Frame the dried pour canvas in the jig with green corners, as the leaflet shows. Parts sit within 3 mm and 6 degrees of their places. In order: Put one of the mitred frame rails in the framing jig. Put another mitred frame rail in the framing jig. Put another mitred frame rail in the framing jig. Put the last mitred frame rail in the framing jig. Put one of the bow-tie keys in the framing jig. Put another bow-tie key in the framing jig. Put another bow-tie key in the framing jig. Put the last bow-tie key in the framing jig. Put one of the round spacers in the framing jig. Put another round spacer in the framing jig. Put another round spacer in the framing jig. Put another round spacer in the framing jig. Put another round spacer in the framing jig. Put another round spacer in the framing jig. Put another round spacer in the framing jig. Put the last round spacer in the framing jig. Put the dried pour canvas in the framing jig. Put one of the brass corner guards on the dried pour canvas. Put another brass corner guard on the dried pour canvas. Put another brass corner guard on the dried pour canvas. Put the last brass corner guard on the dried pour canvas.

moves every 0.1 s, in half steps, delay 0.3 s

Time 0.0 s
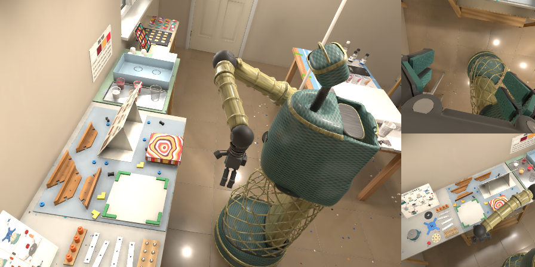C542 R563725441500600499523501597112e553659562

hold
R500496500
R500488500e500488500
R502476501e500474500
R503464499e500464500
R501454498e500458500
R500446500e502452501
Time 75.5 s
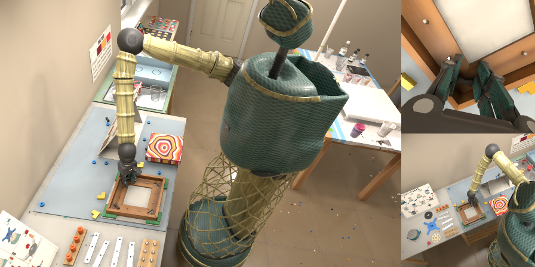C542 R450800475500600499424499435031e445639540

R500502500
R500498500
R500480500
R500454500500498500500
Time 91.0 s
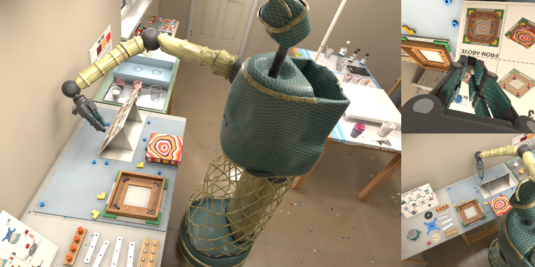C542 R406761527561576477534501594014e458668608

R512500380500482500500e480506390
R508502387499482502500
R507516407499486502500
R502534433499490502500
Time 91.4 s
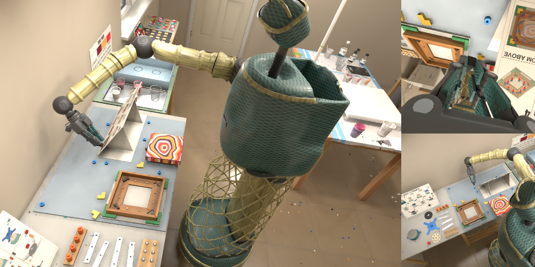C542 R409760500564576486520502598014e452670586

R499566464
R499594487500498500500
R498610499
R500608500
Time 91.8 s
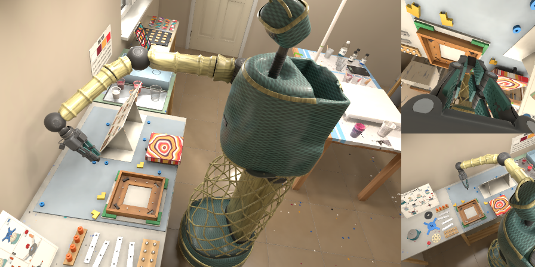C542 R410764479565576493509502600014e449674565

R502586501
R502558501
R499528502
hold
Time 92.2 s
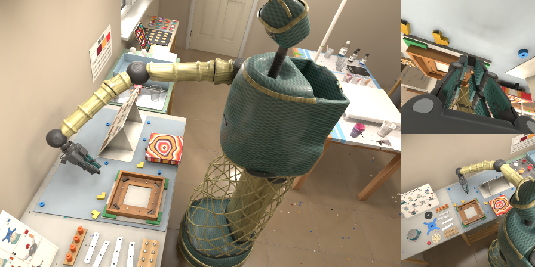C542 R410783477565575493508502600014e451690556

hold
hold
R501512498
R501526498e503510483
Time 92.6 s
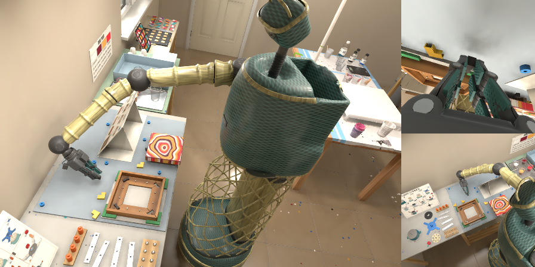C542 R410794477565576493508502600014e452695554

R502530497e505512482
R500522496e505516489
R503518499
R502512501
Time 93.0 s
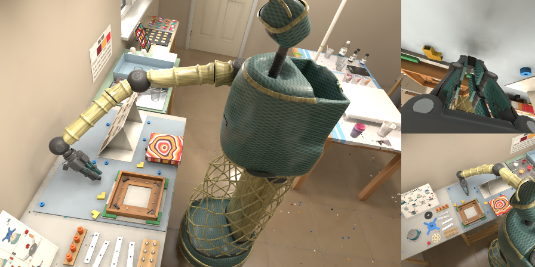C542 R410797477565576493508502600014e452697552

R500506500
hold
hold
R500498500500500500513
